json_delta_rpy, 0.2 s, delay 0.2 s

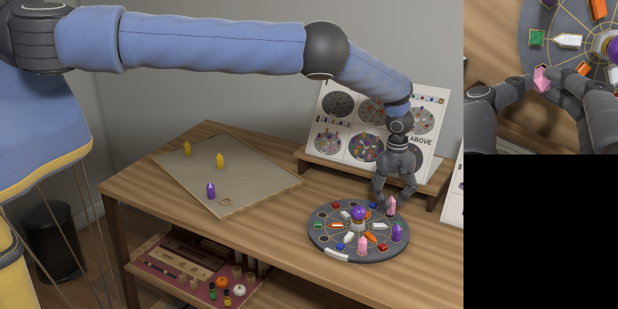R 823 -674 73, -1 -1 -100, -62 79 0, 13, tips 0 -20 176, 15 14 177, -15 17 178. Base. Camera -411 -1238 981, 62 62 -48, 68 -73 -7

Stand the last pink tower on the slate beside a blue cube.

{"arm": {"position": {"x": -1.3, "y": 1.6, "z": -3.5}, "rotation": {"roll": 0.1, "pitch": 0.1, "yaw": -1.0}, "grip": 0.00}}
